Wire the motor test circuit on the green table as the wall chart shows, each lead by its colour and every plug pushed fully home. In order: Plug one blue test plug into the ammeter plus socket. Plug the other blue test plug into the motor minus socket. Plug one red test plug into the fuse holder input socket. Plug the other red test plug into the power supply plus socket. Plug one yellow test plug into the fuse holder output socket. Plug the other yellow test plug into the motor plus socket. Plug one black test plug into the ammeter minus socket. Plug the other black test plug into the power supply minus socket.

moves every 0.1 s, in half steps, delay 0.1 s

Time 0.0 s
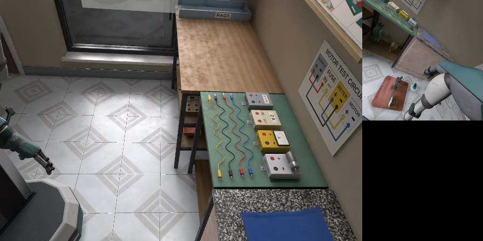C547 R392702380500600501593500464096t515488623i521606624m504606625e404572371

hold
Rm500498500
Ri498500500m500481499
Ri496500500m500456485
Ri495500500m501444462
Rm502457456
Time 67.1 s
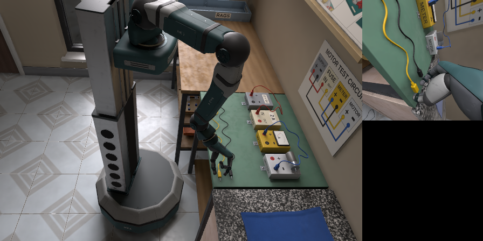C547 R560735400496583444600500493015t515526625i515568625m507543574e545602418

R500506500502500500500
hold
hold
R500500500500500500500
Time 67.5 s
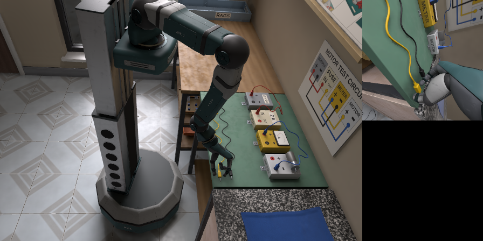C547 R560737400496583444600500493015t515526625i515568625m507543574e545604418

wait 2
Rt500506500i500495500
hold
Rt500506500i500495500
Rt500506500i500495500
Rt500505500i500495500
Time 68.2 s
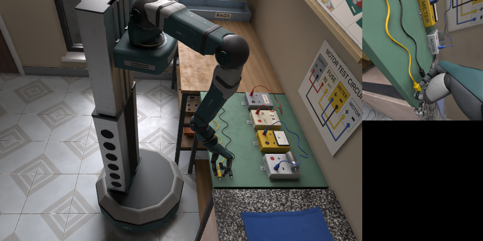C547 R560737400496583444600500493006t515532625i515563626m507543574e545604418

Rt500505500i501495500
Rt500501500i500497500
Rt501512496i502488496m500500499
Rt503523490i504478490m500500497
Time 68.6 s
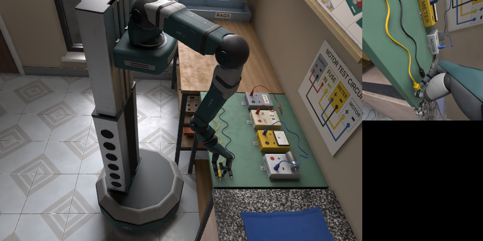C547 R560737400496583444600500493002t515534625i515560626m507543574e545604418

Rt504531485i506471485
Rm500500497
Ri506471485m500500497
Rm500500497
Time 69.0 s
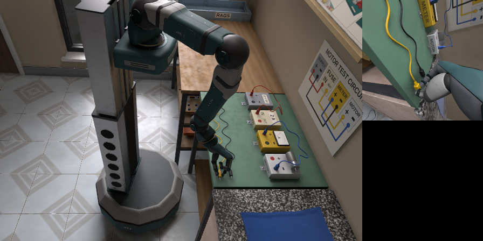C547 R560737400496583444600500493000t515537624i516558625m507543571e545604418

Rm500500497
hold
R502486502504502497500m500500497
R505460505507508493500
R511436517514516484500
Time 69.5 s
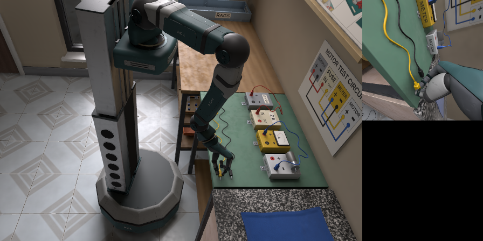C547 R560735400496584445600499492000t515537624i516558625m507544567e545603418

R521424531522522474500m500500497
R532424550531526467500
R540434563535526464500
R545448570539524464500m500501499
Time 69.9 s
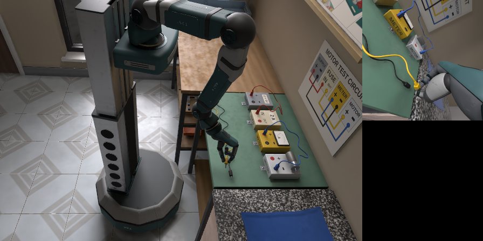C547 R566720408506592461595483474000t515537624i516558625m507544564e547590422

R548458575541522463500
R551466577543522465500
R551474577545520465500
R551480577545520467500
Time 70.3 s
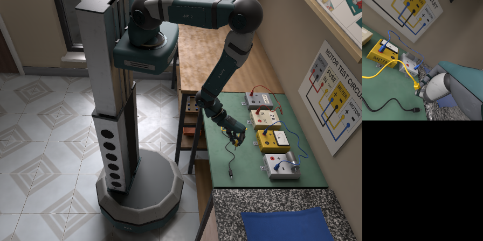C547 R576712424525596487583471452000t515537624i516558625m507545563e552583432

R549486577548518468500
R549492577550518470500
R549496577550516472500
R550502575551516474500
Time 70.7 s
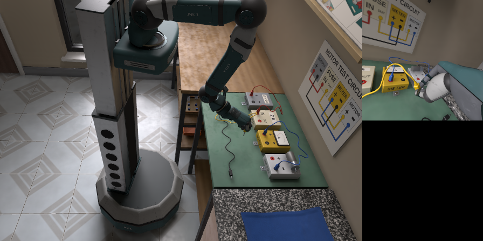C547 R587709441546588514569474432000t515537624i516558625m507545563e558584443

R550508573553514475500
R547516568551514478500
R546522560548514480500
R541526544542512485500
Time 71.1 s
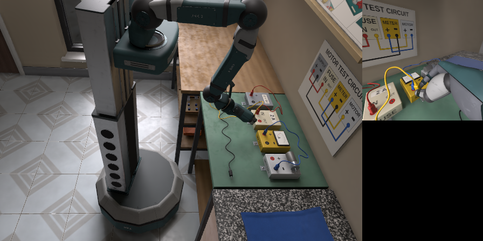C547 R598710456562569537558491419000t515537624i516558625m507545563e562591454

R533530527531510489500
R520524513519506493500
R507512505510504496500
hold
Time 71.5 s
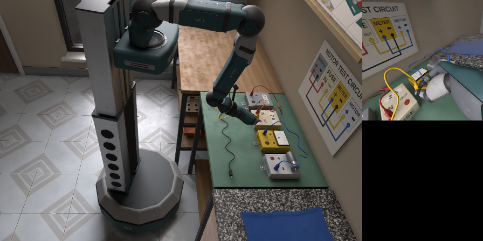C547 R604715462569556546553504415000t515537624i516558625m507545563e565600459

hold
hold
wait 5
R519500515498496500500
R535504531498490500500
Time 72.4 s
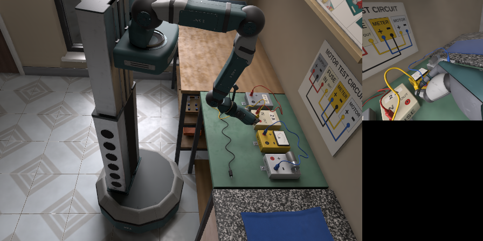C547 R604715462569556546553504415000t515537624i516558625m507545563e565600459

R543514542498488500500
R541524540498490500500
R529528528500492498500
R517526516
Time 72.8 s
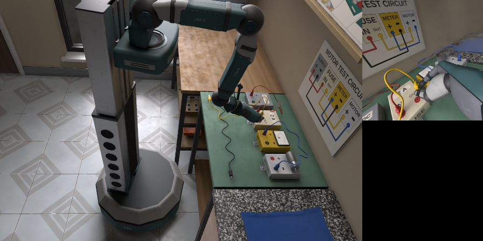C547 R612718469566556550559503419000t515537624i516558625m507545563e566602465

R507516505500498500500
R502506502
hold
hold
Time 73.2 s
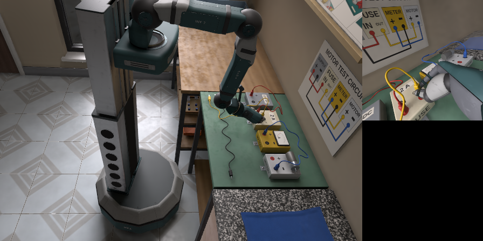C547 R614722472565556551560503420000t515537624i516558625m507545563e566606466

R498502498
hold
R498504498
R500506500
R500508500
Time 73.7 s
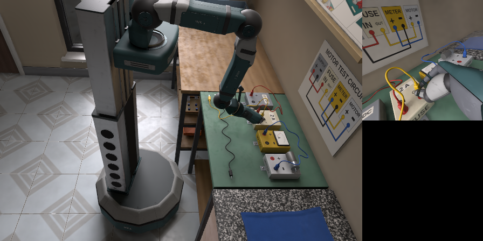C547 R613722471565556551560503420000t515537624i516558625m507545563e566607466

R500506500
R500504500
hold
hold
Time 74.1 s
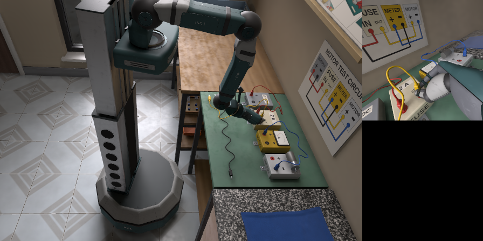C547 R614723471565556551560503420000t515537624i516558625m507545563e566608466

hold
R500506498
R500512500
R500516500
R500518500
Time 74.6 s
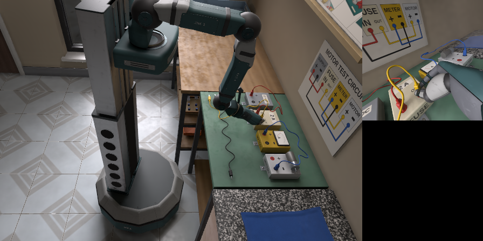C547 R614724471565556551560503420000t516537624i516558625m507545563e566609466

R500518500
R498520500
R500524500
R500524500t502528487i506470485
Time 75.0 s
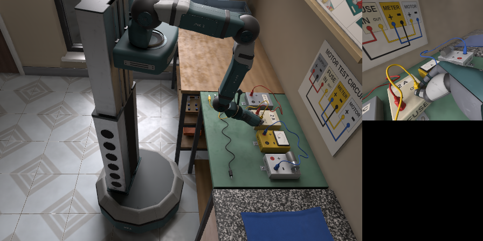C547 R614727471566556551560502420000t517537624i516558625m507545563e565612466

Rt502530486i506471485
hold
R500510500
R500502500
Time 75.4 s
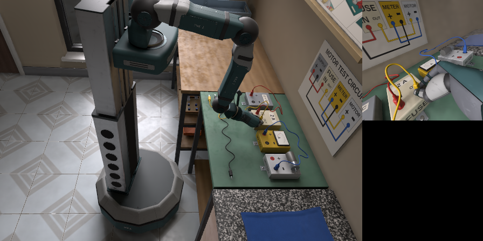C547 R614728471566555551560502420000t518537624i516558625m507545563e565613466

R500502500
hold
hold
R500500500500500500500
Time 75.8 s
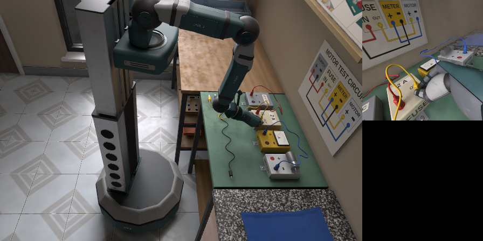C547 R614727471565556551560502420000t517537624i516558625m507545563e565612466

hold
hold
hold
R500500500
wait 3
Rt502522491i504479491
R500502500t500506498i501494498
R498504500t500499500i500501500
Rt500497500i500503500
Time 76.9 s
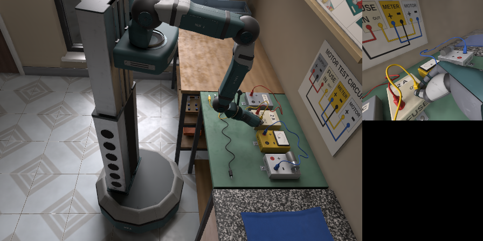C547 R614727471565556551560502420001t517536624i516559625m507545563e565612466

Rt500494500i500505500m500500501
Rt498490500i499509500m500499505
Rt498492500i499509500m500499504
Rt499496500i499509500m499499507
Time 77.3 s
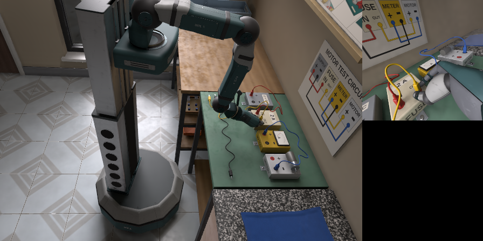C547 R613728471565556551560502420011t516528624i516565625m507544566e565612466

hold
Rm500500505
Rm500500502
R500500498t499500500m500500502
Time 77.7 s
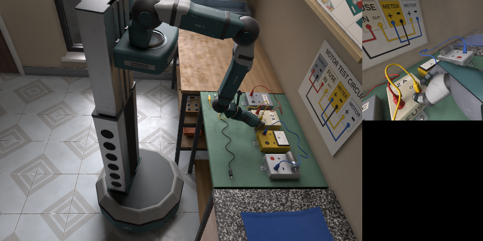C547 R613728471565556551560502420016t516526624i515571625m506543572e565612466

R495496495i499500500m500500502
R484486488500502502500
R469472481498504502500i500496500
R447456474495504505500
